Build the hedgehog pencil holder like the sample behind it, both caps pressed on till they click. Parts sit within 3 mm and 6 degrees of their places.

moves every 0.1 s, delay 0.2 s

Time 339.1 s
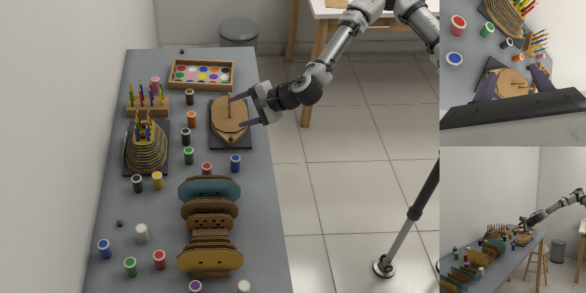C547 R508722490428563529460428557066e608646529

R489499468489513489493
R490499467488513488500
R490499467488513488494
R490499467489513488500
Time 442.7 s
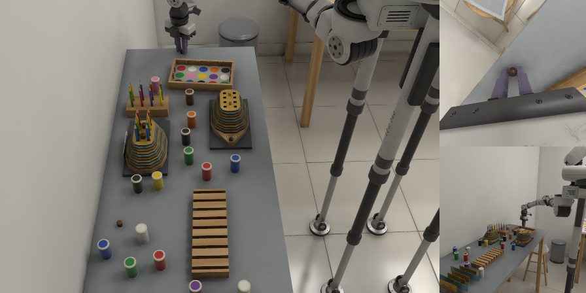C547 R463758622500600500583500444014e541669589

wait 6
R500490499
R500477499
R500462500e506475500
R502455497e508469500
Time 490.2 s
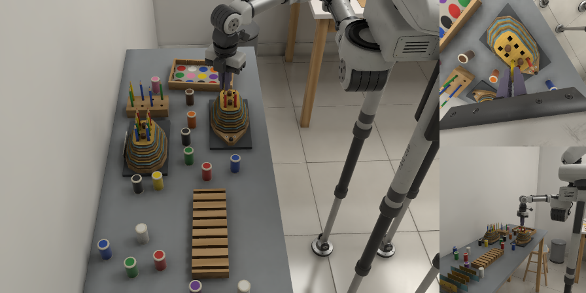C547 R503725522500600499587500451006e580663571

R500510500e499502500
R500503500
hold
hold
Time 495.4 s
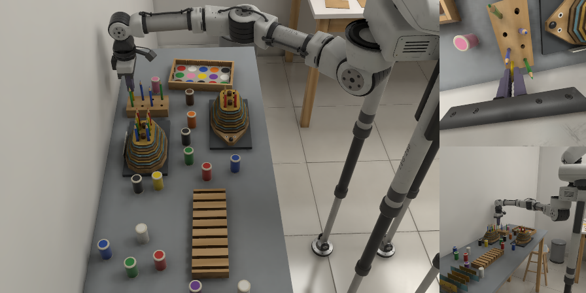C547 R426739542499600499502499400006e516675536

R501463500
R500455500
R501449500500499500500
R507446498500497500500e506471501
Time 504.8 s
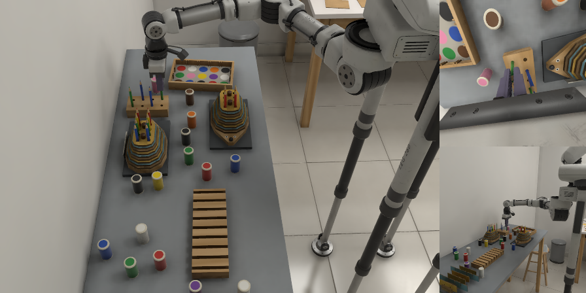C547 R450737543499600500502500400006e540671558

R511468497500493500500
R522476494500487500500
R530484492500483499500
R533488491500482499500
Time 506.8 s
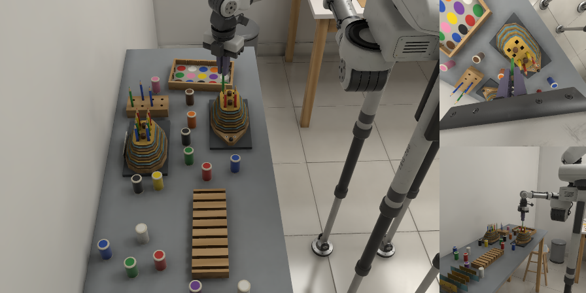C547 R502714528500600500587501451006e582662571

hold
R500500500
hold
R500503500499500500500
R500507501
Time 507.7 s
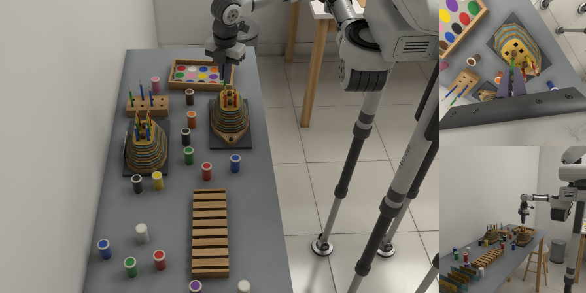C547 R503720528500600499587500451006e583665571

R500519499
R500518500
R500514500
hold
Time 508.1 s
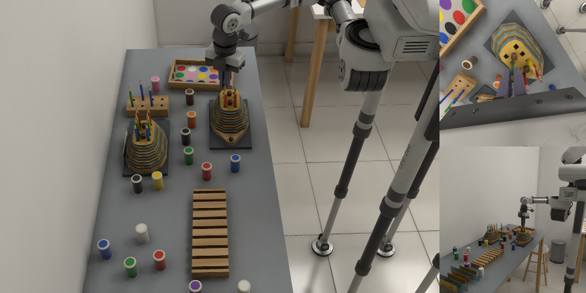C547 R503727528500600499587500451006e582668571

hold
hold
R500500500500500500511
hold
hold
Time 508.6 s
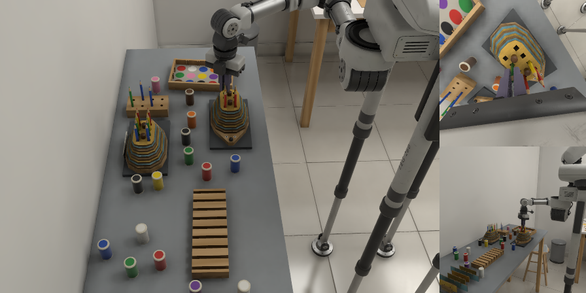C547 R503729528500600499587500451006e582669571

hold
R500495500
R500486500
R500474501e502485499
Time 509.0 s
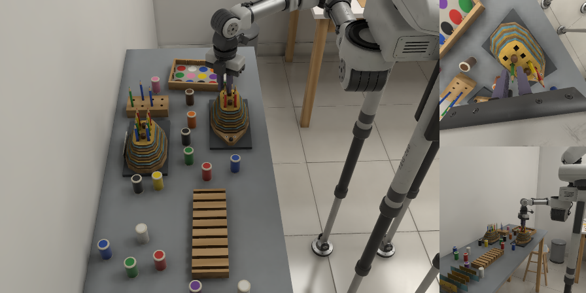C547 R503729528500600499587500451017e582669571

R500465501e501481498
R491468501500504500500e493481497
R475480501499510500500e479487496
R460493502500515500500
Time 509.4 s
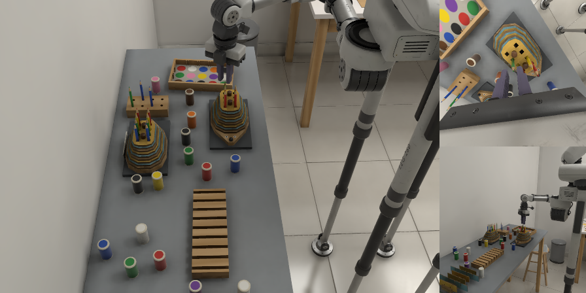C547 R502717528500600499587500450017e582662571

R453501503500518500500
R451505504500519500500
R451507504500519500500e458499488
R451507504501519500500
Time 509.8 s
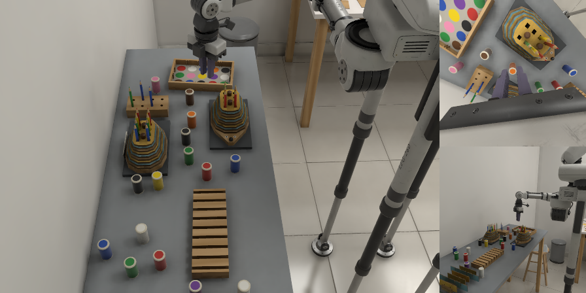C547 R484716529500600499573499431017e567661568

R450506504501519500500
R450506504501519501500
R450507504501519501500e460503480
R451507504500520501500e459501477
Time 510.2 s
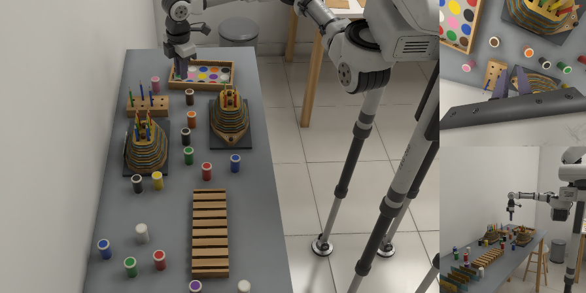C547 R464718531500600499552499415017e550662562

R451506504500520501500
R451507504501519500500
R451507504501519500500
R454507503501518501500
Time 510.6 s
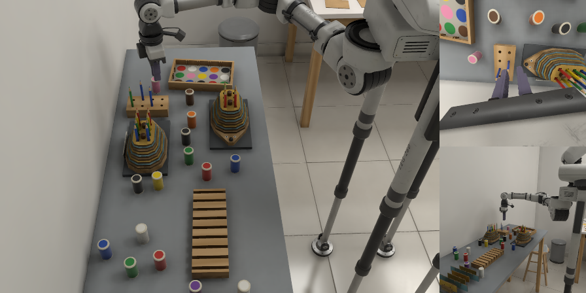C547 R445720533500600499528499404017e533663552

R460507503501516501500
R469509503501512501500e473505470
R480513503501507500500
R490513502500504501500
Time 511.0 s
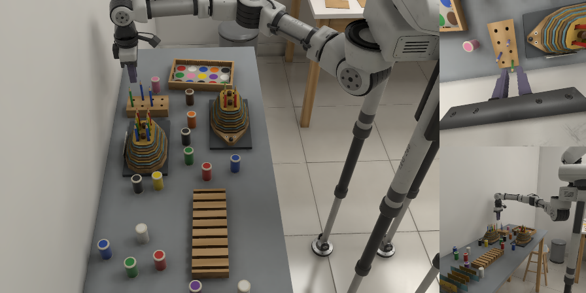C547 R429723534500600500506500400017e519667538

hold
hold
R500500500
hold
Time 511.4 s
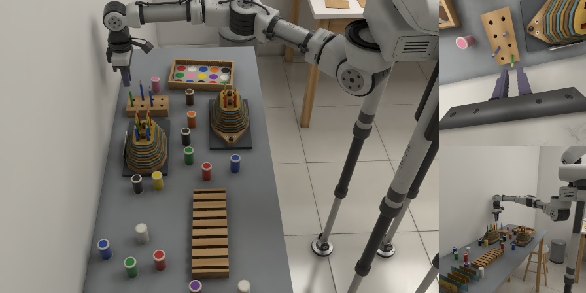C547 R426726534500600500502500400017e517669536

hold
hold
R501508500500499500500
R501517500
R501524501
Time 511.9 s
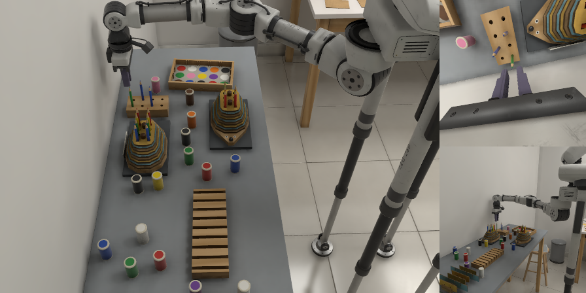C547 R426727534500600500503500400017e517669536

R500524501
R500522500
R500517500500500500489
R500511500
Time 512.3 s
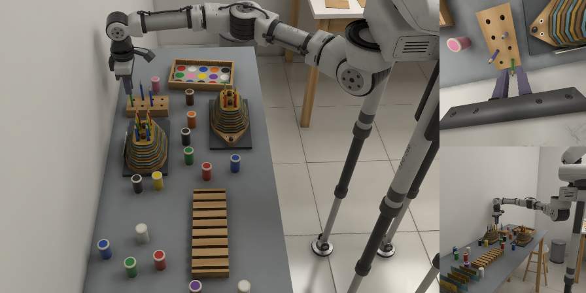C547 R426737534500600500503500400017e517674537

R500505500
hold
hold
hold
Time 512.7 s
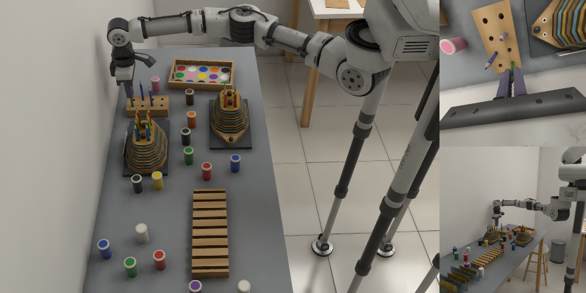C547 R426739534500600500503500400006e517676536

hold
R500490500
R500478500e500487500
R500466500e499479499
R501460500
R501453500
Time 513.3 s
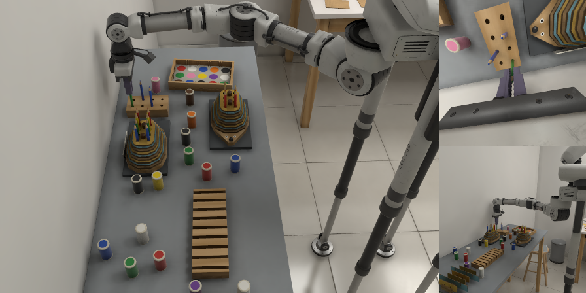C547 R426732534500600500503500400006e517671537

R505447499500498500500
R519451498500493500500
R535461497500488499500e531475529
R548474498500483499500e542479538
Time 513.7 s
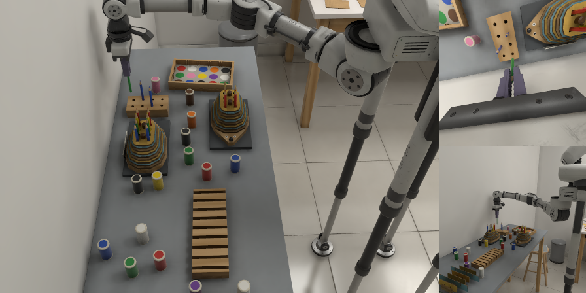C547 R429713534499600500507500400006e520662538

R555483497500480499500e547485539
R558489496499480499500e549491537
R559489495499480499500e549492532
R559489496499479499500e549493528
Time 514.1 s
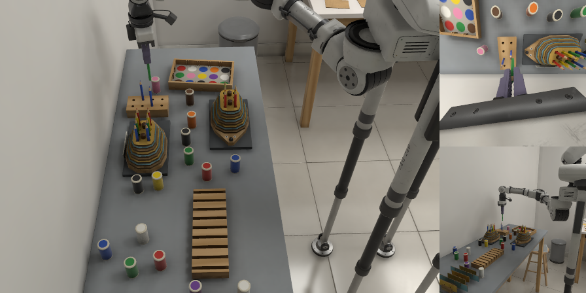C547 R450704532500600500531500405006e538655553

R559489496500479499500e548495524
R558488496500479500500e549496521
R558489495499480500500e549498518
R559489495499480499500e548499515
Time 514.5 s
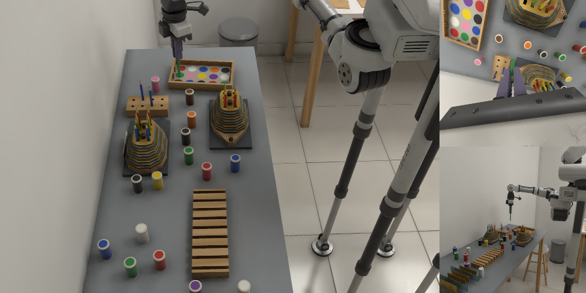C547 R473699531499600501557501418006e557652563

R559489495500479499500e547501512
R559490496500479499500e547504510
R556496496499480499500e545509508
R545515497499484499500e537517507
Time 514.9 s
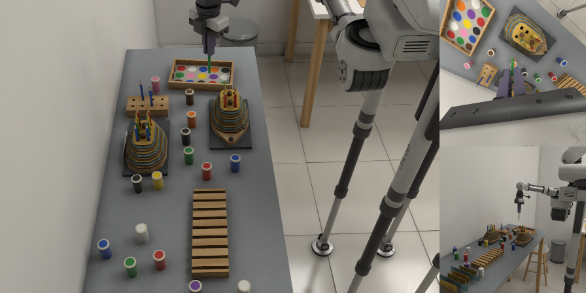C547 R497695529499600501578501437006e577653568

R531535497499489499500e527526507
R516546498500494499500e516526506
R506544499e506523504
R501536500e501516502
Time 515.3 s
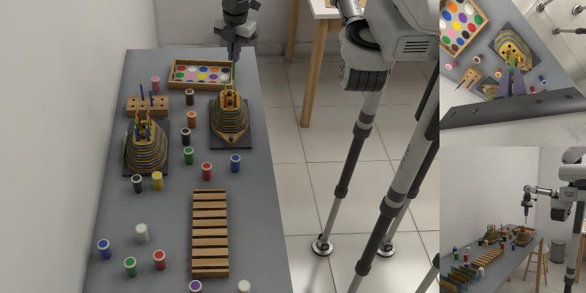C547 R510705528500600500587500451006e589661571

R500527500
R499515500
R500505500
hold
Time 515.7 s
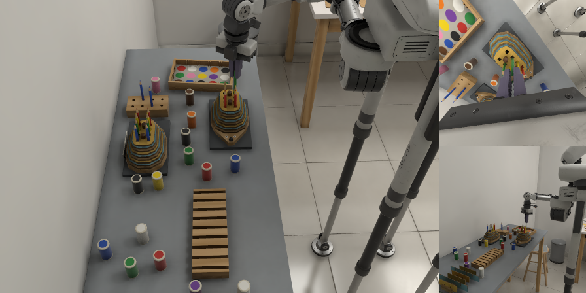C547 R511717528500600500587500451006e589666571

hold
R500504501499500501500
R501508502
R501512502499500501500
R500513501
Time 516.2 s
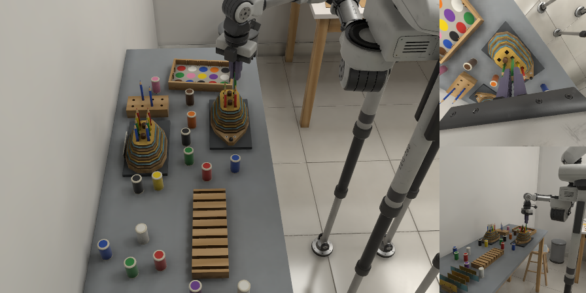C547 R511718528499600500587500451006e590668572

R500517500
R500518500
R500518500
R500516500
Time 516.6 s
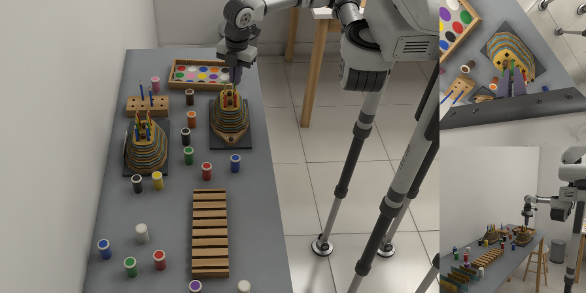C547 R511724528499600499587501451006e591672572

R500510500
hold
R500500500
hold
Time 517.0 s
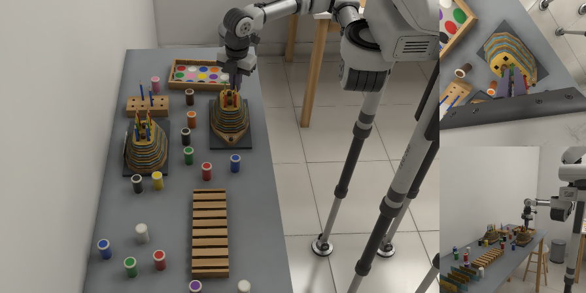C547 R511729528499600499587501451006e591674572

hold
R500500500500500500511
hold
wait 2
R500494500e501492500
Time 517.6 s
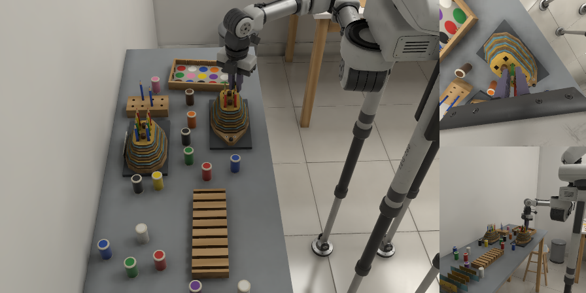C547 R511729528499600499587501451017e591674572

R500483500
R499471500
R498461500500501500500
R488467501500505500500
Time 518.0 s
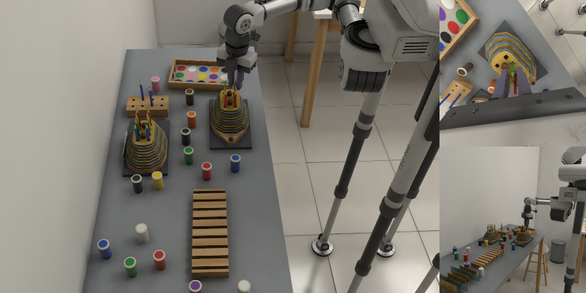C547 R511723528499600499587501451017e591670572

R471484503500513500500e473486498
R457500504500519499500e461490497
R451506504500521499500e456494495
R451507504500521500500e456500493
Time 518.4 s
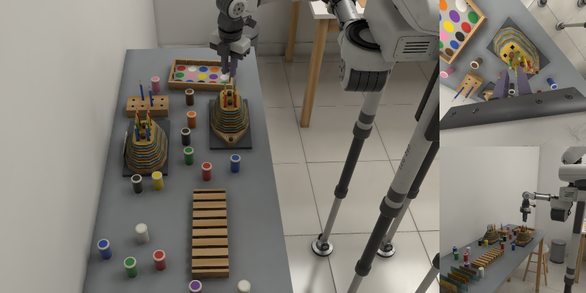C547 R501715529499600499579500438017e582665571

R451507505500521501500e458499491
R451508505500521501500
R451508504501521500500
R451508504501521500500
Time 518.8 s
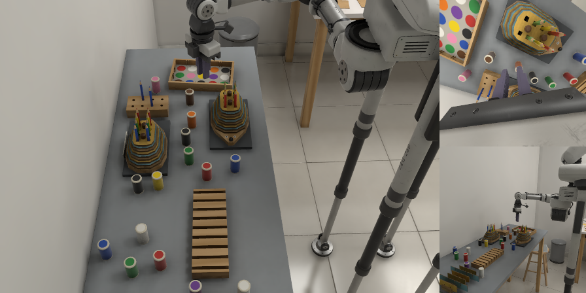C547 R481717531500600499558500418017e564664568

R451508504501521500500e459501483
R451508505500521501500e462501482
R451507505500521501500e460503479
R454507504500520500500e464504478
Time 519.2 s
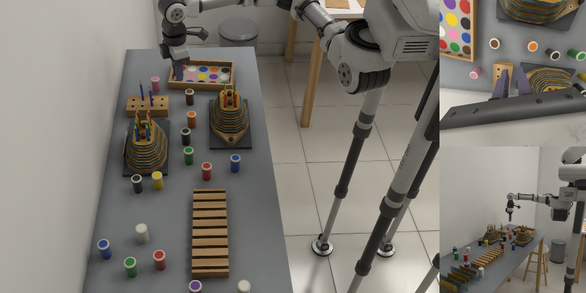C547 R462720533500600500532500405017e547665561

R459507503501518500500
R468509503501514501500
R479515503501509501500
R489515502
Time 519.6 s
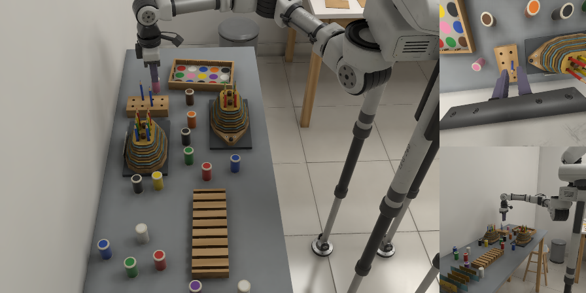C547 R445723534500600500508500400017e534667553

R496509501500502500500
hold
hold
hold
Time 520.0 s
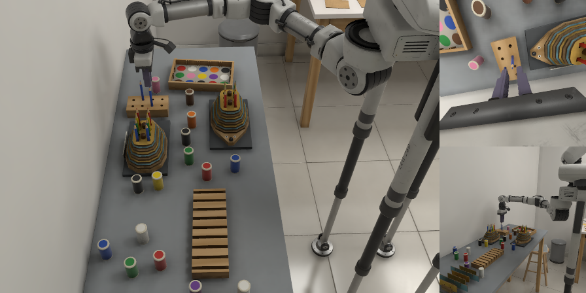C547 R442727535500600500503500400017e531669551

R500508500500500501500
R500516500
R500522500
R500523500e499509500
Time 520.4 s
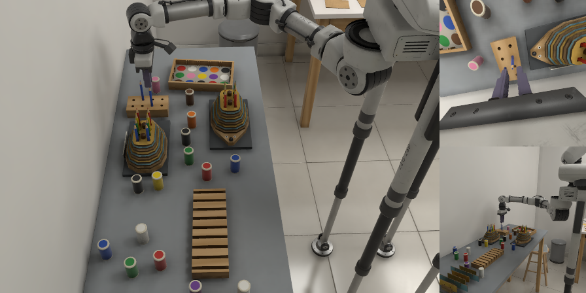C547 R442730535499600500503500400017e532671552

R500521500e500506500
R500517500e500507500
R500510500
hold
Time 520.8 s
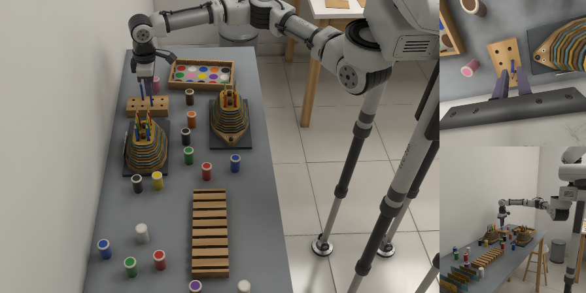C547 R442738535500600500503500400017e531674552

hold
R500499500500500500490
R500500500
hold
hold
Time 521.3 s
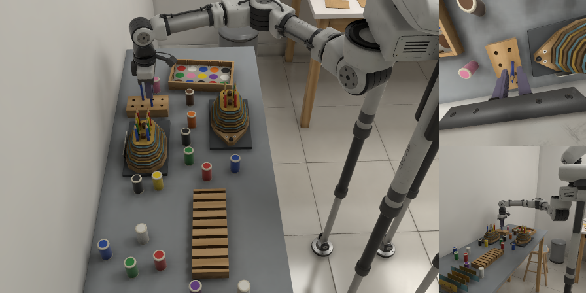C547 R442739535499600500503500400016e531675552

R500501500
hold
R500501500500500500497
hold
hold
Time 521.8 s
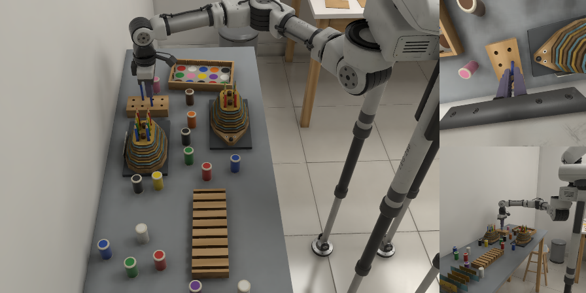C547 R442739535499600500503500400006e531675552

R500491500500500500508
R500480500
R500468500
R502464500500499500500e504481501
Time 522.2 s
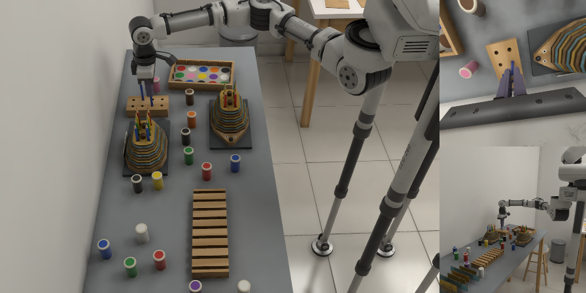C547 R442736535499600500503500400006e532674552

R513468500500493500500e513480508
R526474499500487500500
R535481500500483500500
R538486499500482499500
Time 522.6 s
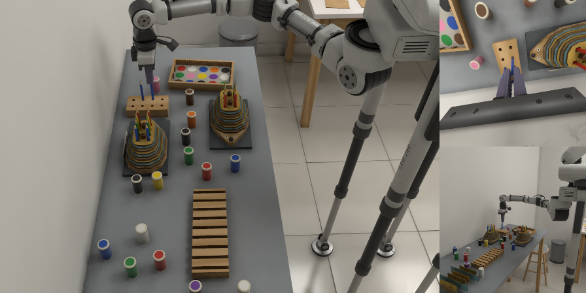C547 R447723534499600500512500401006e536667555

R540489499500481499500e534494519
R540489499500480499500e534492517
R540489500499480499500e532495515
R540489499499480499500e534495514
